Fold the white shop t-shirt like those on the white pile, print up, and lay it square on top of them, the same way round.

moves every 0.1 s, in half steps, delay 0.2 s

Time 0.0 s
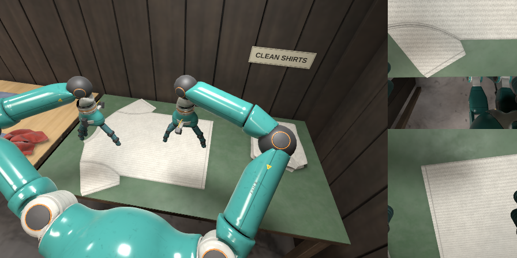C543 R498640379500600500402500521126t500425646i512574647m488574647e560595338 L416650385501600500598499479126t500575645i512426647m488426647e351609353

hold
R513498500
R533496499
R548494499
R558490499
R564488499
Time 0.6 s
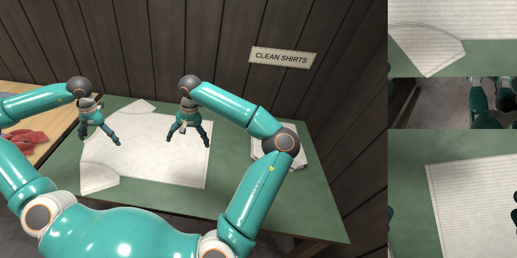C543 R504639379500600500402500521126t500425646i512574647m488574647e565596336 L416650385501600500598499479126t500575645i512426647m488426647e351609353

R571488500e540506468
R579488499e540506465
R583486497e541510464
R588488498e540514465
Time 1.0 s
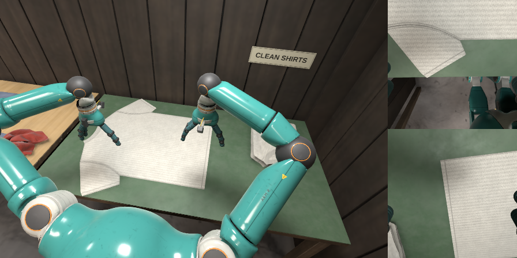C543 R518637379500600500402500521126t500425646i512574647m488574647e571597331 L416650385501600500598499479126t500575645i512426647m488426647e351609353

R592486499e537514466
R595486499e534516466
R598484499e530514468
R598484499e526512469
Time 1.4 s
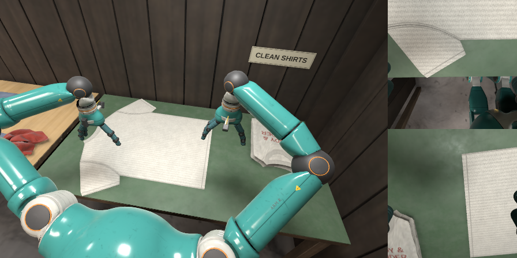C543 R540633379500600500402500521126t500425646i512574647m488574647e582601321 L416650385501600500598499479126t500575645i512426647m488426647e351609353

R598484499
R596486497
R596484497
R592484499e507498482
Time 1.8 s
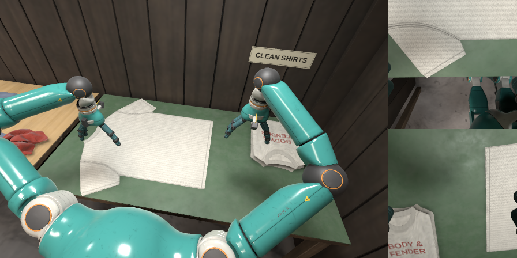C543 R559630378500600500402500521126t500425646i512574647m488574647e586603317 L416650385501600500598499479126t500575645i512426647m488426647e351609353

R588486498e501488483
R582486499e497484485
R579488499e495484490
R571490500e494486498
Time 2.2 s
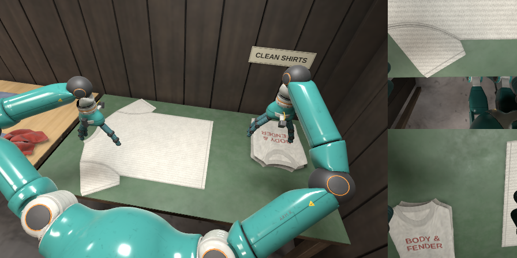C543 R581626378500600500402500521126t500425646i512574647m488574647e588603312 L416650385501600500598499479126t500575645i512426647m488426647e351609353

R565490500e492488504
R558490499e490488505
R550492500e489490509
R534494500e494494508
